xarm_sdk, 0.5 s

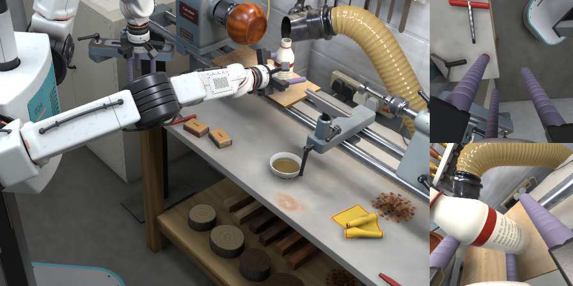R 739 406 245, 69 68 -25, 70 -71 0, 91. L 267 498 146, 0 0 -100, -61 -79 0, 70. Camera 589 -1124 1182, -3 78 -63, 100 7 3
right.set_servo_cartesian([738.6, 405.8, 245.2, -179.9, -75.8, 44.8])
right.set_gripper_position(669)
left.set_servo_cartesian([267.1, 498.4, 145.6, 179.8, 0.0, -37.9])
left.set_gripper_position(515)

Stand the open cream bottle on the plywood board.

right.set_servo_cartesian([726.0, 394.4, 255.5, -180.2, -75.8, 44.9])
right.set_gripper_position(751)
left.set_servo_cartesian([267.0, 498.4, 145.7, 179.9, 0.0, -37.8])
